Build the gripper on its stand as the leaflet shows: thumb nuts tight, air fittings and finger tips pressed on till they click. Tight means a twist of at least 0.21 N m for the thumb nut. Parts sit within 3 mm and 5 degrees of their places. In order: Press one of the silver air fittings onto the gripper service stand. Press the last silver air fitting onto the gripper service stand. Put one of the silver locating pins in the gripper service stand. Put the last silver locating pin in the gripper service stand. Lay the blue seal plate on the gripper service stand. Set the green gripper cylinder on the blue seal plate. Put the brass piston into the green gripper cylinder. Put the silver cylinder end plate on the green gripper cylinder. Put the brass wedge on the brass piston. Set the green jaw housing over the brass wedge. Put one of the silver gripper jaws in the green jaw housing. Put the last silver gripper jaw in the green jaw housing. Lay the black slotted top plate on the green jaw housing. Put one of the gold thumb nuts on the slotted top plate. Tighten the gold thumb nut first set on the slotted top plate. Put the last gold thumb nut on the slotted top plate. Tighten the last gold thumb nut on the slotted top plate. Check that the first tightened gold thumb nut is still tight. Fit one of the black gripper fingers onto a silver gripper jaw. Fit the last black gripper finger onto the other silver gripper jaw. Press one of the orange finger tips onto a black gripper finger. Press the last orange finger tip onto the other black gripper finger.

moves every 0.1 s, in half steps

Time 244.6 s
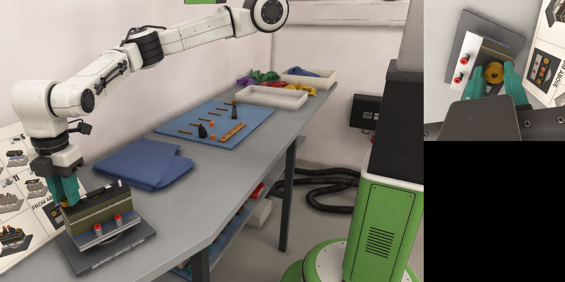C525 R420604394500600500406500534027e455534473

R498500499500604500500
R498500499500604500500e502508499
R498500499500604500500
R498500499500604500500
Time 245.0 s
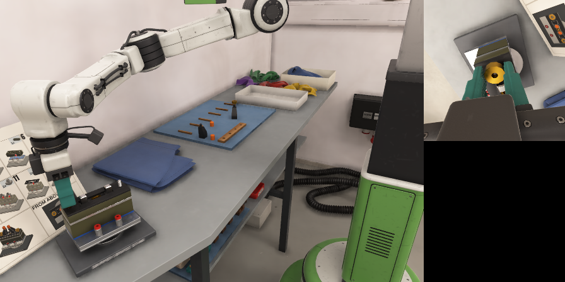C525 R420604394501600500456500590027e455536472

R498500499500604500500e502508499
R498500499500604500500
R498500499499604502500
R498500499501604502500e504512499
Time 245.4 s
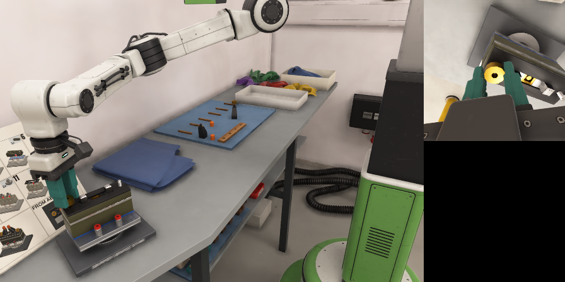C525 R420604394500600500531500595027e456539472

R498500499500604500500
R498500499500606500500e504510499
R498500499500606500500
R498500499500604500500
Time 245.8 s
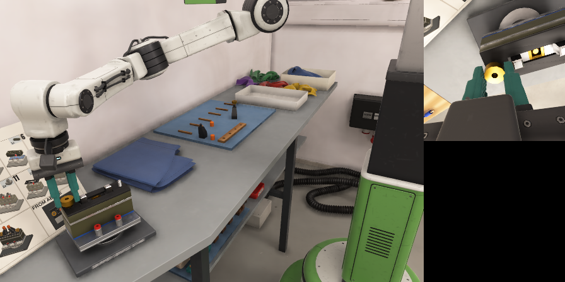C525 R420604394501600500589500546027e457541472

R498500499500596500500e505512497
R498500499502562501500
hold
R500500500500504500500
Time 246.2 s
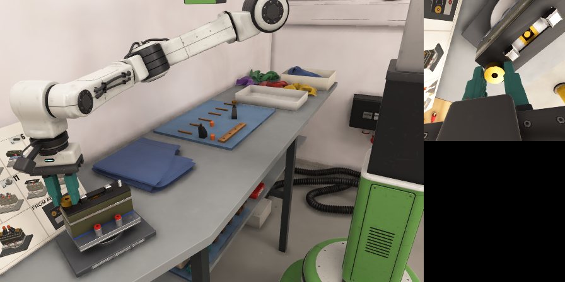C525 R420604394501600500599499511027e458543471

hold
hold
R500500500500498500514
R500500500500498500506
hold
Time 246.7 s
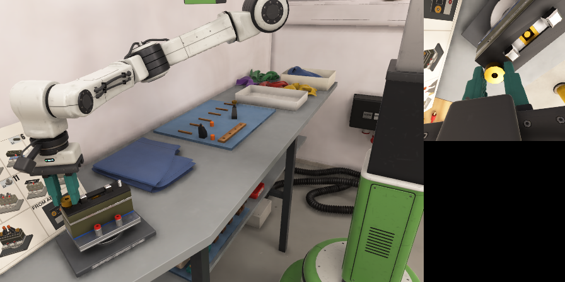C525 R420604394501600500599499511027e458543472

hold
hold
R500500500500500500500
hold
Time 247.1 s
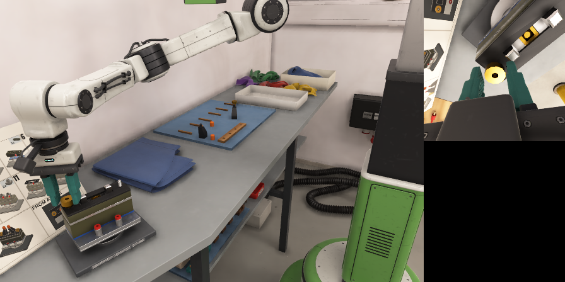C525 R420604394501600500599499512033e458543471

hold
R500498500500494500500
R500498500500458500500
R502498501499418502500
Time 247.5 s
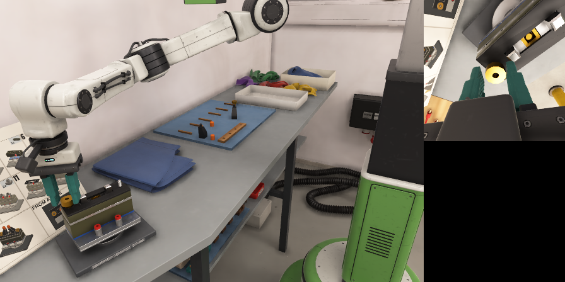C525 R420604394501600500597499524033e458542471

R502498501499400502500e492484506
R500498500500396500500
R500498500501396498500
R500500500501396498500e496486499
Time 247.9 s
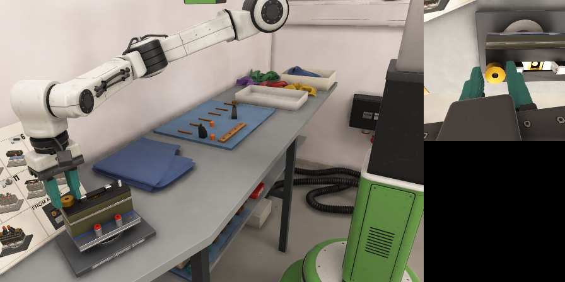C525 R420604394500600500554500584033e457540472

R500500500498396499500
R500498500498396499500e494486500
R500498500500396500500
R500498500500396500500
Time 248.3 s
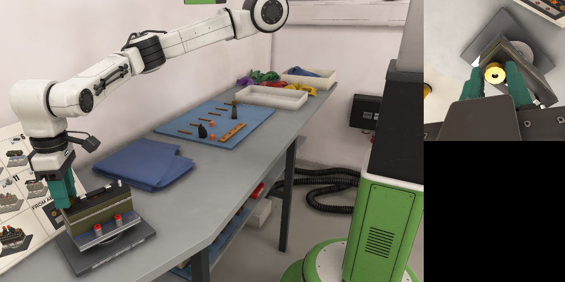C525 R420603394500600500481500598033e456537472

R502502501500396500500e496486501
R500500500500396500500
R500498500500396500500
R500498500500396500500e498488499
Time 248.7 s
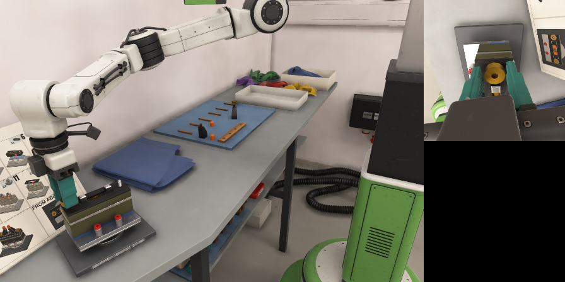C525 R420604394500600500418500557033e455535472

R500500500500396500500
R500500500500396500500
R502500501500396500500e498490501
R500498500500396500500
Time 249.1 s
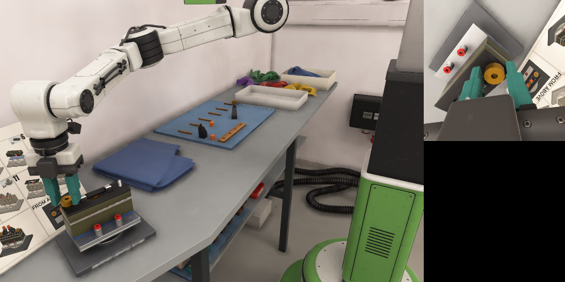C525 R420604394500600500401500484033e455533472

R499498502500396500500
R502500501498396499500e497492503
R502500501500396500500
R500498500500396500500
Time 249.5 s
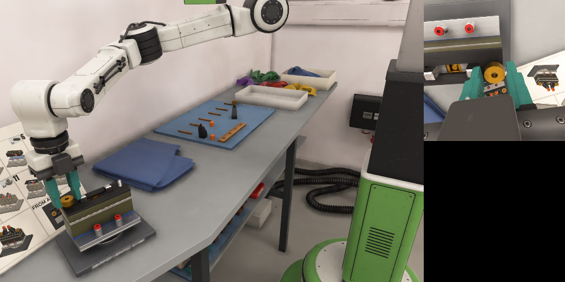C525 R420604394500600500440500420033e454531472

R500498500500396500500e499492498
R500498500500396500500
R500498500500396500500
R500500500500396500500e500496500
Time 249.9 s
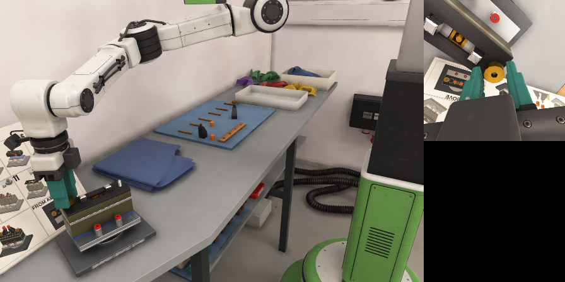C525 R420604394500600500513500401033e454530472

R500500500498396499500
R500500500498404499500e498492501
R500500500500440500500
R500498500500478500500
